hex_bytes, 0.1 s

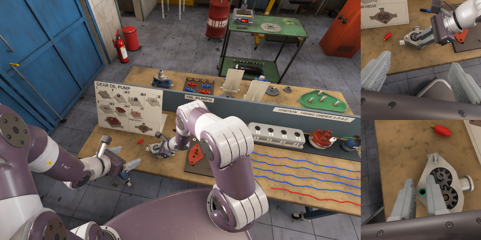R -131 834 421, -63 76 17, 26 0 96, 21. L -215 623 294, 35 73 59, 85 1 -52, 94. Base. Camera 907, 0 79 61, 100 0 0

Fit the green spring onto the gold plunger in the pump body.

800800800800800800C79800800800800800800000800800800
